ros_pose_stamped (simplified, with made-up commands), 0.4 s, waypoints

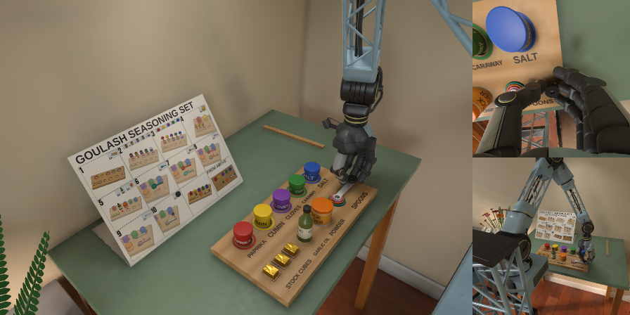R 515 -241 59, -3 -2 -100, -14 -99 3, 21, tips 0 -20 177, 30 12 178, 0 24 178, -30 18 178. Camera 166 518 686, 60 -55 -58, -70 -72 -5
pose: {position: {x: 0.5150, y: -0.2415, z: 0.0586}, orientation: {x: 0.997, y: -0.072, z: -0.014, w: 0.012}}
gripper: {position: 0.0209}
thumb: {thumb_x: 0.0000, thumb_y: -0.0201, thumb_z: 0.1767}
index: {index_x: 0.0303, index_y: 0.0116, index_z: 0.1784}
middle: {middle_x: 0.0000, middle_y: 0.0241, middle_z: 0.1783}
ring: {ring_x: -0.0303, ring_y: 0.0180, ring_z: 0.1779}

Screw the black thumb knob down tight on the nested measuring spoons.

pose: {position: {x: 0.5147, y: -0.2418, z: 0.0584}, orientation: {x: 0.997, y: -0.072, z: -0.015, w: 0.013}}
gripper: {position: 0.0019}
thumb: {thumb_x: 0.0000, thumb_y: 0.0050, thumb_z: 0.1647}
index: {index_x: 0.0303, index_y: -0.0006, index_z: 0.1733}
middle: {middle_x: 0.0000, middle_y: 0.0109, middle_z: 0.1742}
ring: {ring_x: -0.0303, ring_y: 0.0060, ring_z: 0.1735}
